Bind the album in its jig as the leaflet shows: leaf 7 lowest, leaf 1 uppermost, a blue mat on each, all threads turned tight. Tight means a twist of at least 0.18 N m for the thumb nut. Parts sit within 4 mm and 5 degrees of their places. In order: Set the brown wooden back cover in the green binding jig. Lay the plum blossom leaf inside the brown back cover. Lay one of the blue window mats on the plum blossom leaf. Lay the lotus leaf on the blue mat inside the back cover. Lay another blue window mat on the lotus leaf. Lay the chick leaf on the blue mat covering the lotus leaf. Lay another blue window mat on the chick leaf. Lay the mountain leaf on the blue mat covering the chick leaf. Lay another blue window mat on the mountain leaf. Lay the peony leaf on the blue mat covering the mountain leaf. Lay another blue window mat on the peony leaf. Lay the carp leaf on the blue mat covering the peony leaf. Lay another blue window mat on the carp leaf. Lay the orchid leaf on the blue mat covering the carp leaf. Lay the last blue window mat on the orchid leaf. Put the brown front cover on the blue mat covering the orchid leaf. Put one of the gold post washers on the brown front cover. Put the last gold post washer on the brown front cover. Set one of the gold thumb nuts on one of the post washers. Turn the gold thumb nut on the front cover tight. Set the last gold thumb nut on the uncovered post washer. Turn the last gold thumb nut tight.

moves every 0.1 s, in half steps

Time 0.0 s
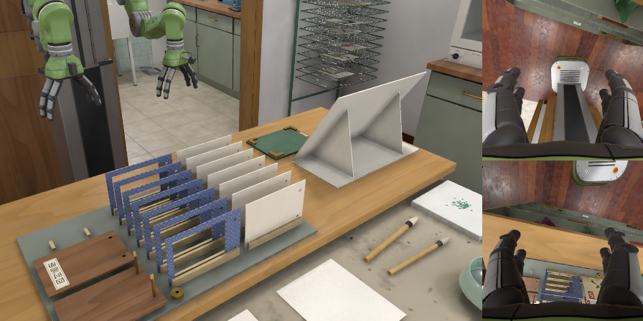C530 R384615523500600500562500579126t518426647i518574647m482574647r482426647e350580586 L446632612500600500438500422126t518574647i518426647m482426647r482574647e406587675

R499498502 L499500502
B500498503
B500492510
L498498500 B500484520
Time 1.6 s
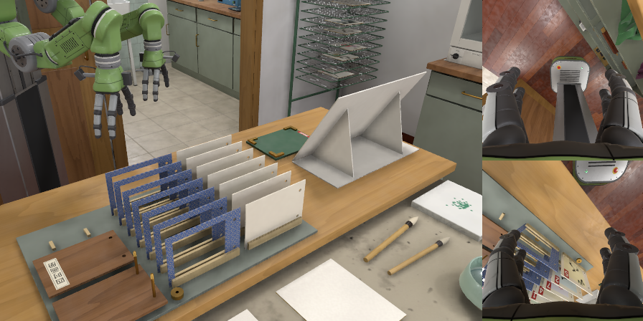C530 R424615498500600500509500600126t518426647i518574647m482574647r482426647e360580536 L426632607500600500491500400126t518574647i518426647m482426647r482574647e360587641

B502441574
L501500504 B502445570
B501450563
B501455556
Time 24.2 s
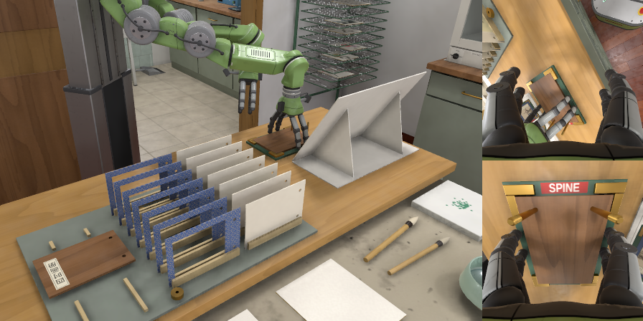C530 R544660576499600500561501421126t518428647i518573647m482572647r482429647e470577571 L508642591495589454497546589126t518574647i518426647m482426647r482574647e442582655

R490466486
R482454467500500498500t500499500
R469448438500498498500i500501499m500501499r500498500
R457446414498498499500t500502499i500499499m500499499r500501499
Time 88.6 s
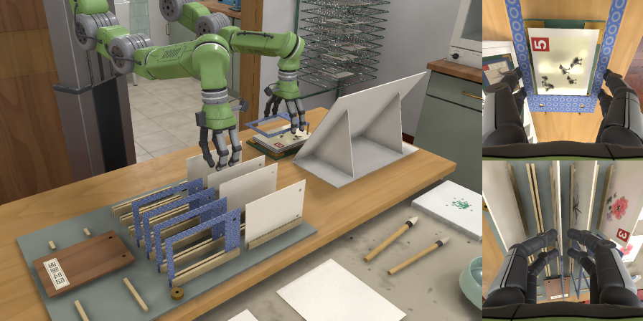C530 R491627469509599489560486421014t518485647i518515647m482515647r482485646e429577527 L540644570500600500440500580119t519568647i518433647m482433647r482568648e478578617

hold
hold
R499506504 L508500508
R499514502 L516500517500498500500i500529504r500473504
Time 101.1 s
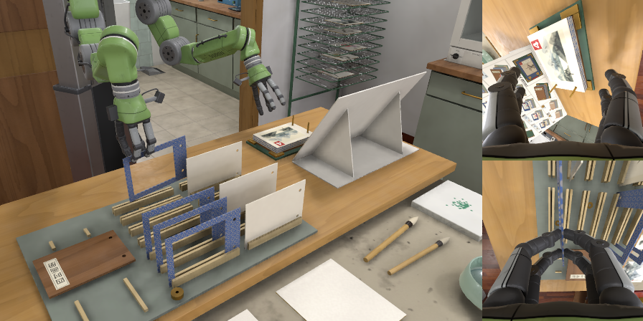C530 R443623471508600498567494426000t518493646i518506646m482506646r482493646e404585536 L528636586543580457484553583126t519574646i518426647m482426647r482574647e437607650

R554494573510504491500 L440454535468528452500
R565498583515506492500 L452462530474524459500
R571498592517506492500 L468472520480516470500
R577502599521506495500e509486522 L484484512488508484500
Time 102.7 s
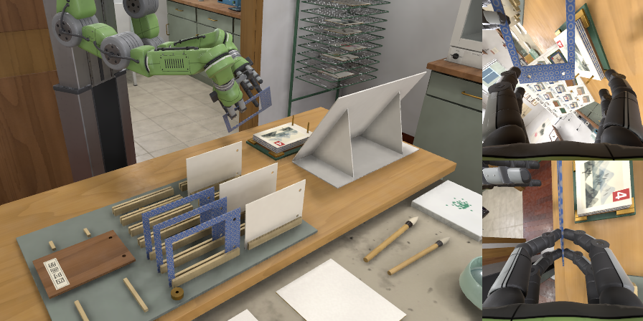C530 R499629560519577561553544428000t518493646i518506646m482506646r482493646e417583552 L518627591554553435518569571126t519574646i518426647m482426647r482574647e414608660

R528508565516506496500
R517504535
hold
R500500500501500498500
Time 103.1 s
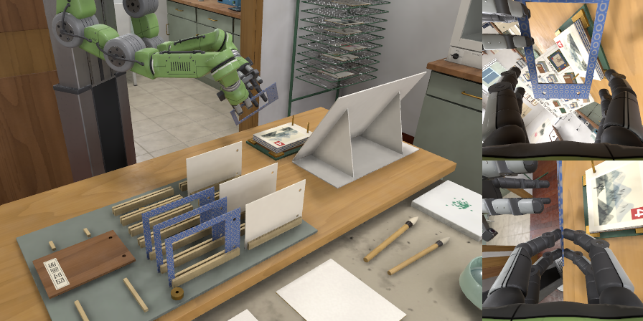C530 R503630569521572566552549430000t518493646i518506646m482506646r482493646e417584554 L518627591554553435518569570126t519574646i518426647m482426647r482574647e414608660

hold
hold
L503504493
L510512481499500502500
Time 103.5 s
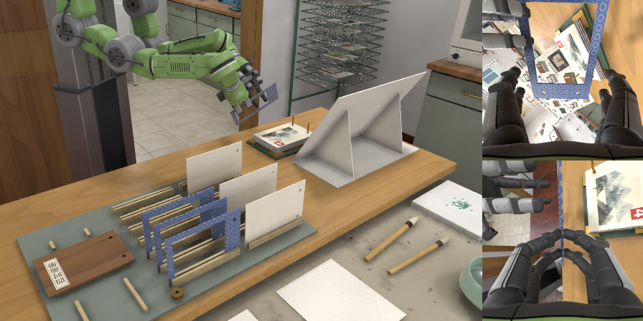C530 R503630569521572566553549430000t518493646i518506646m482506646r482493646e417584554 L518627591554553435518569570126t519574646i518426647m482426647r482574647e414608660

L516518474
L516518474
L512514481
L504508491t500499500m500501500
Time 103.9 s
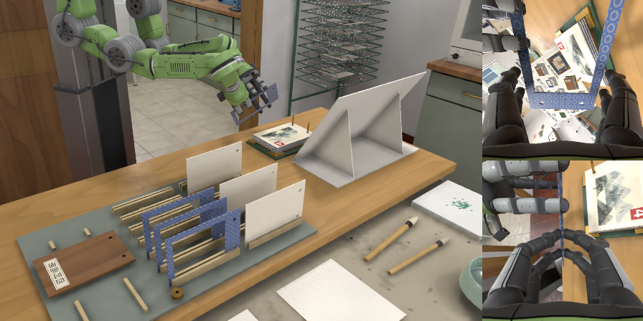C530 R504630569521572566553549430000t518493646i518506646m482506646r482493646e417584554 L522631585553553434517569570126t519574646i518426647m482426647r482574647e419609659

L500502498t500494500i500505500m500505500r500495500
hold
L498498500t500495500i500503499m500504500
Lt500500501i500501500r500499500
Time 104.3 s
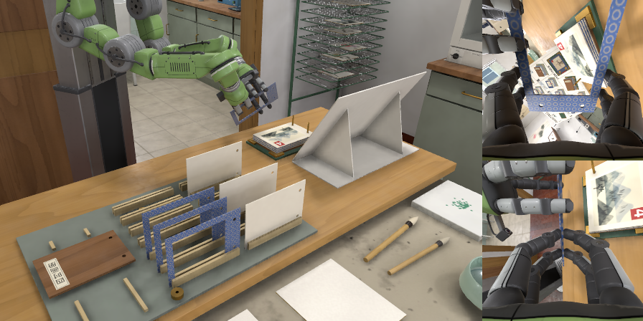C530 R503630569521572566553548430000t518493646i518506646m482506646r482493646e417584554 L522631585553553434517569570123t519569646i518430647m482430647r482570647e419609659

Lt500493503i500512504m500513504r500488504
Lt500485504i500524506m500524505r500477505
L498498500498502500500t500481504i500530505m500529505r500471505
Ri500479488m500479489r500521489 Lt500481503i500528504
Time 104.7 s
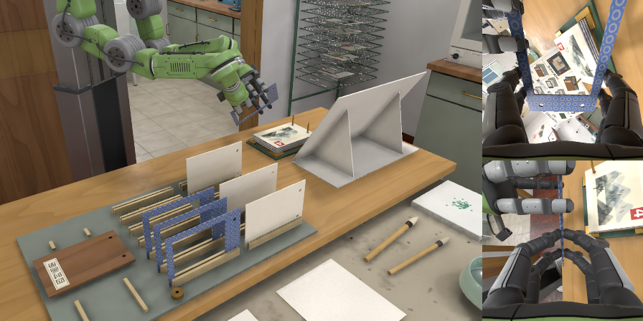C530 R503630569521572566553549430000t518493646i518506646m482506646r482493646e417584554 L522631585553553434517570570119t519568648i518432648m482433648r482568648e419609659

Rt500507497i500489495m500489495r500510495 L498498500500500500500
R498496500t500499500i500500501m500499500r500500501
Ri500501500m500501500r500499500
R498496499t500499500i500501500m500502500r500499500
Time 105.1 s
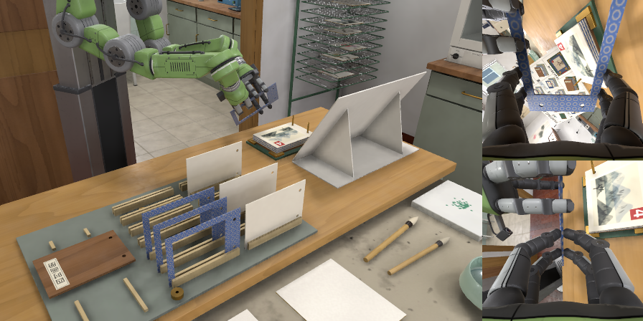C530 R503630569521572566553548430001t518491646i518508647m482508647r482491647e417584554 L522631585553553434517570570119t519568647i518433648m482433648r482568648e420609659

R497494495t500499499i500502499m500502499r500499499
R493490489t500497499i500503499m500503499r500497499
R495484468496500501500t500495500i500505500m500505500r500495500 L500502500503498503500
R496478441490500500500m500505501 L503504495506496509500
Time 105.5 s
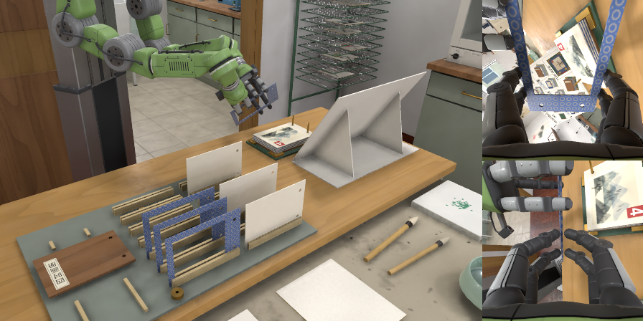C530 R503628566521572566553548430007t518488646i518511646m482511646r482489646e417583553 L522632585553554435516569570119t519568647i518432648m482433648r482568648e420609658

R503478409479500499500t500497501i500504501 L511506487512490518500
R505486384471500499500i500502500r500498500 L522512478519482528500
R510490370467498500500 L529516475527476537500
R511494366465498500500 L532518472531474542500
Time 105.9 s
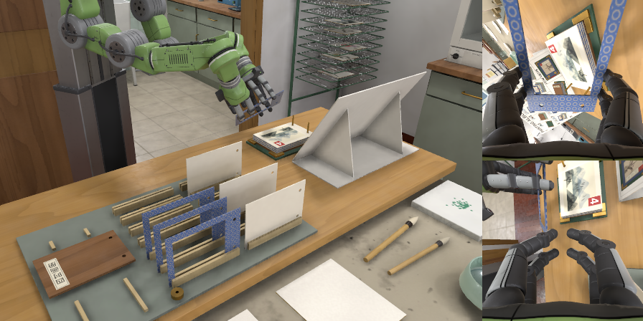C530 R504625543522583552553534423013t518485646i518515646m482514647r482485646e423579546 L526635581548571448495561579119t519568647i518432648m482433648r482568648e432608652

R511494366463500499500 L532518472531472544500
R509492366463500499500 L532518472531472544500
R509492366463498499500 L532518472531472544500
R509496366463498499500 L532516472531472544500
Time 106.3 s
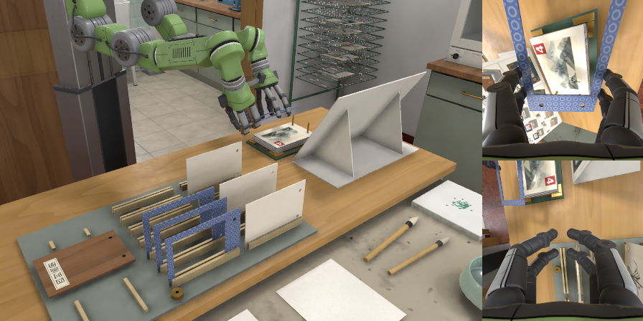C530 R507624514522593530554514417014t518485646i518515646m482514647r482485646e429575538 L533640576529592474463536586119t519568647i518432648m482433648r482568648e453599636

R509498366463500499500 L533518474531474542500
R509500366465500498500 L529518477528476541500
R512500368463500499500 L524514482522480532500
R510502368463500499500 L516508488515486521500
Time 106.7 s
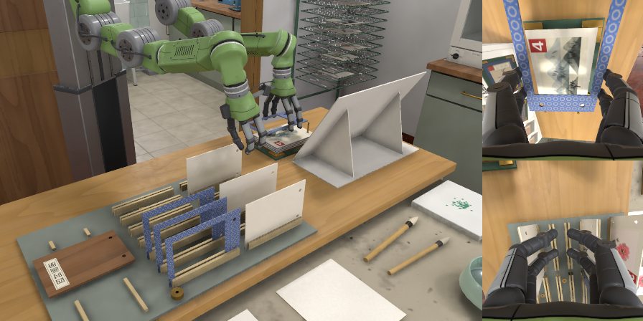C530 R510625485523597507555493417014t518485646i518515646m482514647r482485646e435573528 L539644571504600497442505582119t519568647i518432648m482433648r482568648e474583620

R510502370462498497500 L505502497509492510500
R508504371462498497500
R508504371462500497500
R510506376463500499500
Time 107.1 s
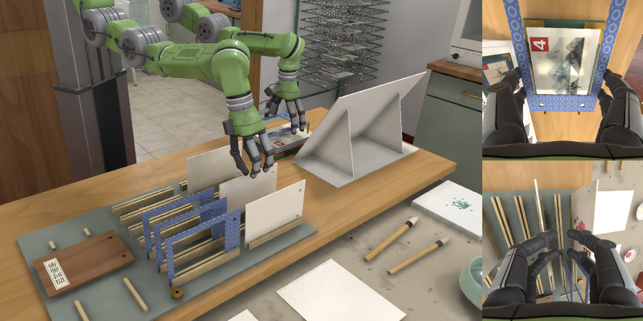C530 R512626457524596484555473421014t518485646i518515646m482514647r482485646e439570519 L540644570500600501439499580119t519568647i518432648m482433648r482568648e478579617

R508506397469498499500 L499500502
R506504431477498499500
R504502464487500497500
R502498489493500497500
